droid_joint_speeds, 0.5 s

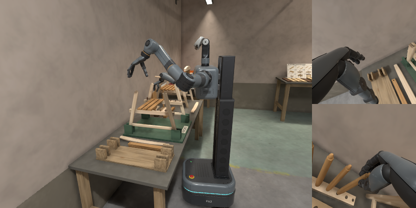R joints 20 47 25 72 43 -72 -15, 567 -656 237, 6 -1 -100, 98 -18 6, 7, tips 16 36 123, 25 60 125, 6 59 124, -13 55 121. L joints 52 82 -11 119 81 -97 45, 530 294 548, 0 0 -100, -100 0 0, 96, tips 17 13 122, 29 -106 123, 6 -107 125, -18 -107 121. Torso joints 593. Base. Camera 201 1554 703, 16 -95 -27, -99 -16 -4

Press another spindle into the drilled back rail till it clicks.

[-0.01, -0.01, 0.00, -0.01, 0.00, 0.02, -0.01, 1.00, 0.000, 0.000, 0.000, 0.000, 0.000, 0.000, 0.000, 0.000, 0.000, 0.000, 0.000, 0.000, 0.00, 0.00, 0.00, 0.00, 0.00, 0.00, 0.00, 0.00, 0.000, 0.000, 0.000, 0.000, 0.000, 0.000, 0.000, 0.000, 0.000, 0.000, 0.000, 0.000, 0.000, 0.000, 0.000, 0.000]
